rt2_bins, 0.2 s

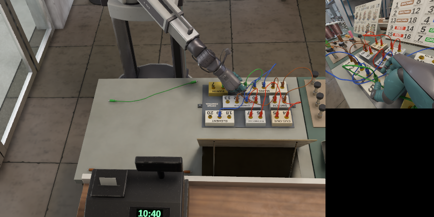R 457 574 52, -39 58 -72, 89 44 -13, 12, tips 17 26 104, 17 70 106, 6 36 86, -8 32 79, -18 32 70. Base. Camera 1809 494 1484, -63 -15 -76, -13 99 -9

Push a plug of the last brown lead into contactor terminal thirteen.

0 133 119 158 134 120 125 221 128 128 128 128 128 128 128 128 128 128 128 128 128 128 128 128 128 128
